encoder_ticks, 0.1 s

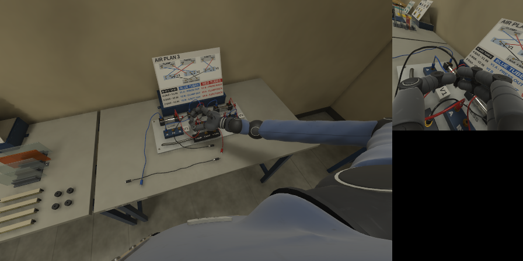R joints 33 64 -73 116 10 -4 126, 716 -173 142, 68 69 -25, 74 -61 29, 2, tips 0 -15 159, 15 8 159, -15 11 161. Torso joints 885. Base. Head -16 53. Camera 126 -29 829, 57 -17 -80, -28 -96 0
2418,2779,1220,3372,2160,2000,3486,2,0,-15,159,15,8,159,-15,11,161,885,0,0,2048,1861,2654

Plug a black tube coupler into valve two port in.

2379,2786,1240,3309,2215,2098,3606,0,0,-1,150,15,-1,154,-15,-2,153,884,0,0,2048,1862,2654
